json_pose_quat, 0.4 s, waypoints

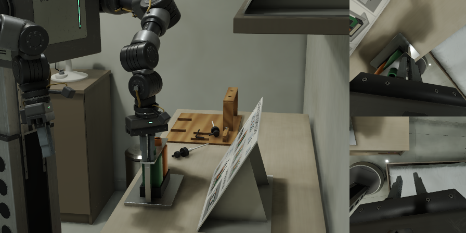R 454 -361 243, 28 -7 -96, 61 -76 23, 30. L 524 -62 152, 0 0 -100, -48 -88 0, 8. Camera 1508 -1240 733, -58 76 -29, 80 60 -1
{"right": {"position": [0.454, -0.361, 0.243], "rotation": [0.080, 0.931, 0.336, 0.119], "gripper": 0.030}, "left": {"position": [0.524, -0.062, 0.152], "rotation": [0.000, -0.969, 0.249, -0.001], "gripper": 0.008}}

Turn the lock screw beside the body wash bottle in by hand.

{"left": {"position": [0.522, -0.063, 0.152], "rotation": [-0.001, -0.755, 0.656, 0.000], "gripper": 0.000}}
